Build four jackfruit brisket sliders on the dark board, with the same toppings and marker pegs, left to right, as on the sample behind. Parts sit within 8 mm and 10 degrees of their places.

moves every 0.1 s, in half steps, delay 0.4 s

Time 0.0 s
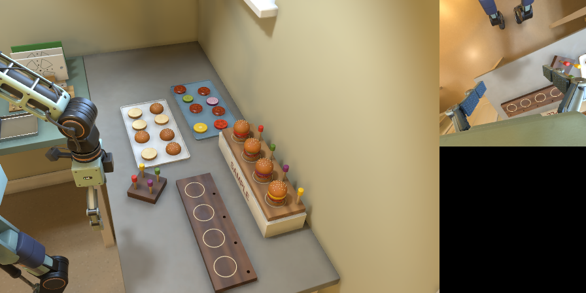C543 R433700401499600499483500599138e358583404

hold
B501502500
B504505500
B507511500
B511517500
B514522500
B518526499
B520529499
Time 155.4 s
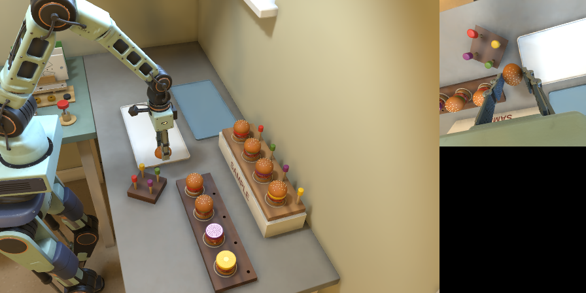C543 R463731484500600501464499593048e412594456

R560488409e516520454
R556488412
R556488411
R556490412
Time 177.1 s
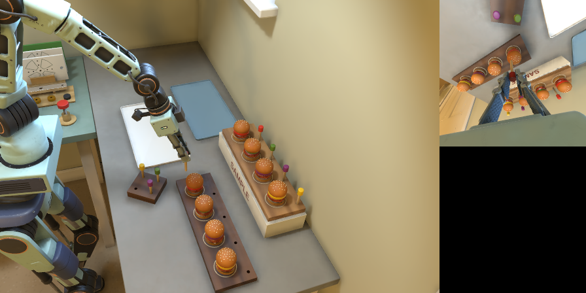C543 R485709459533594500501500600016e394586447

R542516499500538500500
R542524499500538500500
R540534499500536498500
R540552501500530498500
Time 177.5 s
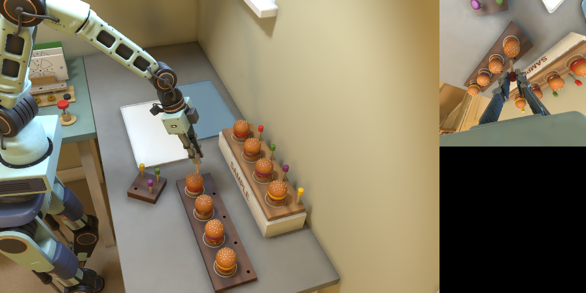C543 R493711459533594492525500597016e401588450

R536564501500524498500
R522568499500514498500
R510560499
R500536500
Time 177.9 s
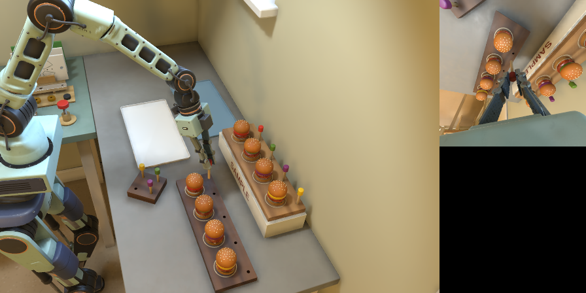C543 R502717458529594483551500586016e412594455

R498516502
R500504500
hold
hold
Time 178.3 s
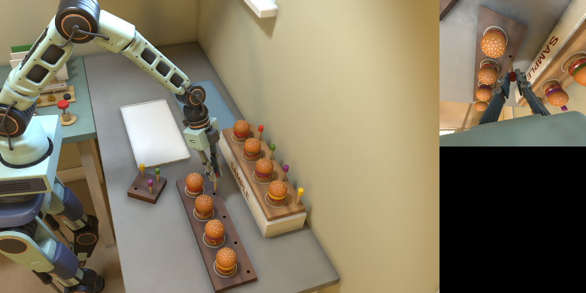C543 R506731458528594480558500582016e423602459

hold
R496512503
R491522505
R496522503
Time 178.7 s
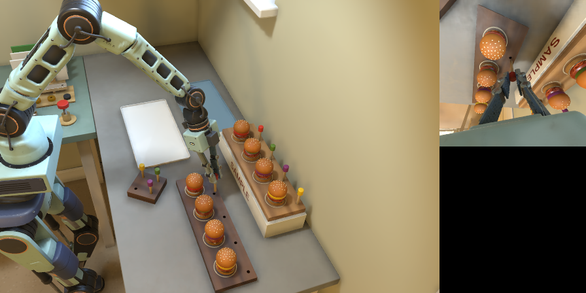C543 R506732458528594481558500582016e424603460

R502512500
R502510498
R500512500
R500516500
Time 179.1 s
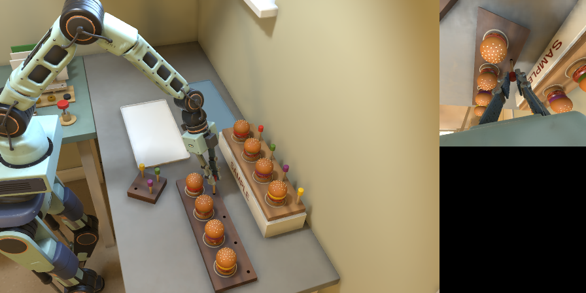C543 R505735459528594481558500582016e425604461

R500516500
R500512500
R500506500
R500502500
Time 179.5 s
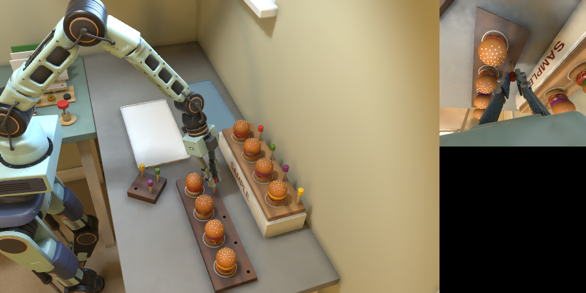C543 R505738459528594481558500582016e427606462

hold
hold
R500502500500500502520
hold
hold
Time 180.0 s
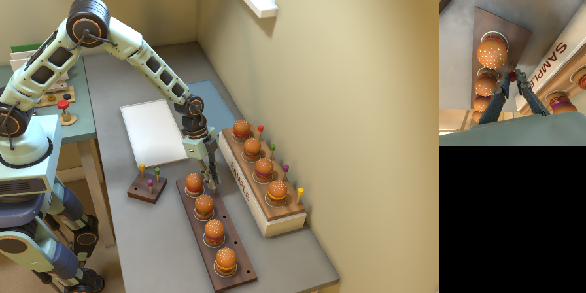C543 R505740459528594481558500582016e428606462

hold
hold
hold
R500492500
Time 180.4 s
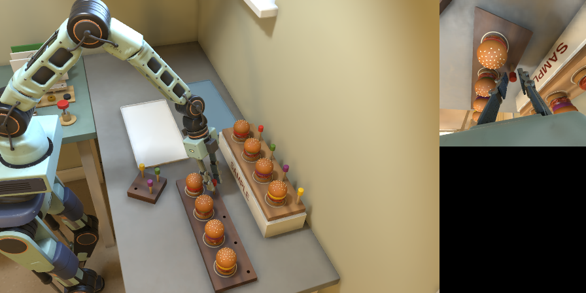C543 R505740459527594480558500582035e428607462

R500478500
R496462501
R492450501
R475454505
